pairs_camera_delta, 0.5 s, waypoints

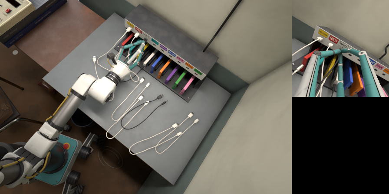R -19 -241 805, 53 -77 36, 84 53 -9, 2, tips 0 -5 199, 7 4 200, -8 5 200. Base. Camera 841, 8 -31 -95

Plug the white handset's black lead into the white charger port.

position x=+10 y=-8 z=+3 rotation rx=+0.0 ry=+0.1 rz=+0.3 grip=+1 thumb thumb_x=+0 thumb_y=+9 thumb_z=-4 index index_x=-16 index_y=-8 index_z=-7 middle middle_x=+15 middle_y=-10 middle_z=-7 | base forward=+0 left=+0 turn_left=+0.0
